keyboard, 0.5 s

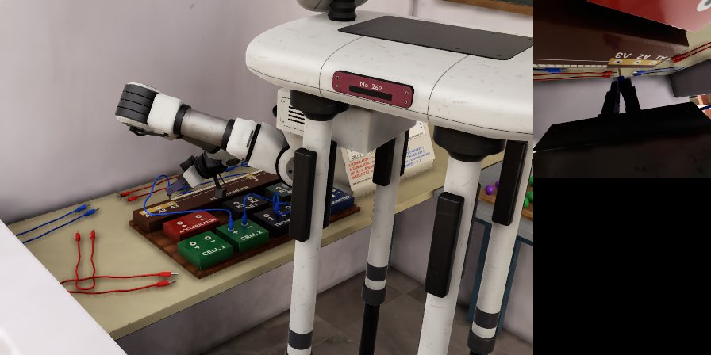R -243 781 1589, -74 63 24, -31 1 -95, 10. Base. Camera 1676, 1 42 91, 100 -3 0

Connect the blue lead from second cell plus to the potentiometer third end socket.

> f13 s1 x10
